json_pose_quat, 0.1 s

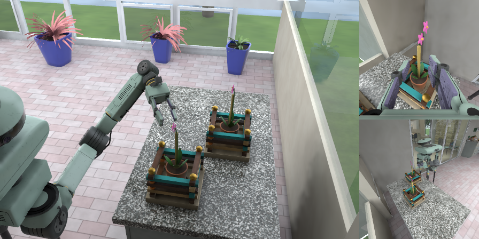R 564 370 281, 48 -81 -34, -86 -51 0, 42. Base. Camera 761 -558 967, -13 80 -59, 99 16 0
{"arm": {"position": [0.564, 0.370, 0.281], "rotation": [0.284, 0.710, -0.407, 0.499], "gripper": 0.042}, "base": [0.000, 0.000, 0.000]}

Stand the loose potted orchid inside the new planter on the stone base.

{"done": true}
